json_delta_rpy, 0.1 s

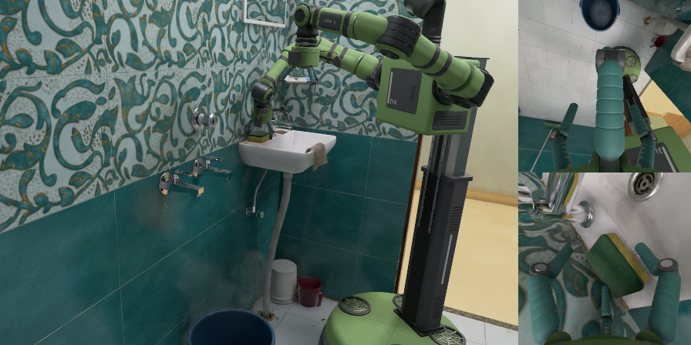R 431 -485 938, -23 -59 -77, -52 75 -41, 96. L 477 -9 1140, 0 0 -100, 0 -100 0, 102. Camera 1016 1140 1290, -32 -90 -30, -94 33 4

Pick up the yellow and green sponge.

{"right": {"position": {"x": -1.0, "y": 1.9, "z": 0.5}, "rotation": {"roll": 0.2, "pitch": 0.5, "yaw": 0.0}}}
